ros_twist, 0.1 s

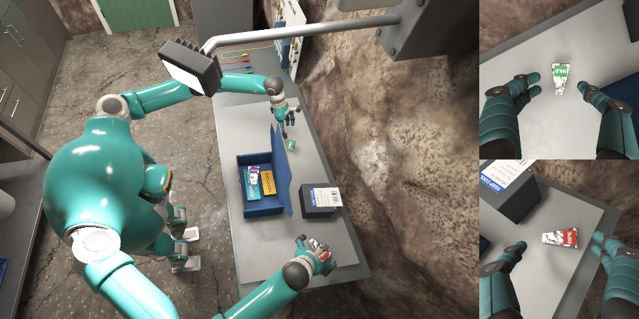R 648 -292 98, 54 33 -77, 53 -85 0, 102, tips 0 -60 146, 12 59 147, -12 59 146. L 668 205 134, 31 -17 -94, -49 -87 0, 56, tips 0 37 146, 12 -36 147, -12 -36 147. Base. Camera 392 -425 1005, 5 51 -86, 99 -15 -3

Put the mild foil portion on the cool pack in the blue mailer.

right_twist: {linear: {x: 0.000, y: 0.000, z: 0.000}, angular: {x: 0.00, y: 0.00, z: 0.00}}
right_gripper: {position: 0.102}
right_thumb: {thumb_x: 0.000, thumb_y: 0.000, thumb_z: 0.000}
right_index: {index_x: 0.000, index_y: 0.000, index_z: 0.000}
right_middle: {middle_x: 0.000, middle_y: 0.000, middle_z: 0.000}
left_twist: {linear: {x: 0.005, y: -0.014, z: -0.118}, angular: {x: 0.00, y: 0.00, z: 0.00}}
left_gripper: {position: 0.056}
left_thumb: {thumb_x: 0.000, thumb_y: 0.000, thumb_z: 0.000}
left_index: {index_x: 0.000, index_y: 0.000, index_z: 0.000}
left_middle: {middle_x: 0.000, middle_y: 0.000, middle_z: 0.000}
cmd_vel: {linear: {x: 0.000, y: 0.000}, angular: {z: 0.00}}
